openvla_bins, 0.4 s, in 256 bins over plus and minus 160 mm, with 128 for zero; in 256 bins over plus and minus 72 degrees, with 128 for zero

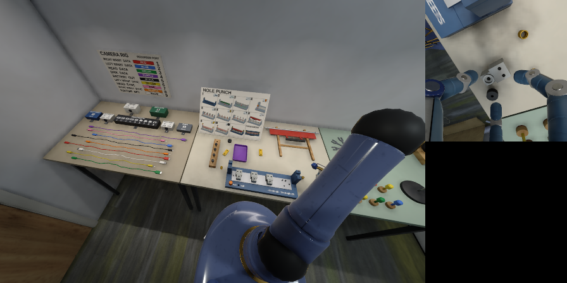R 531 220 734, -1 62 78, 89 -35 29, 57, tips 0 -37 147, 31 18 147, -31 18 147. Base. Camera 790, 0 -62 -79

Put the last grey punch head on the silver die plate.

129 130 130 128 128 128 102 128 128 128 128 128 128 128 128 128 128 128 128
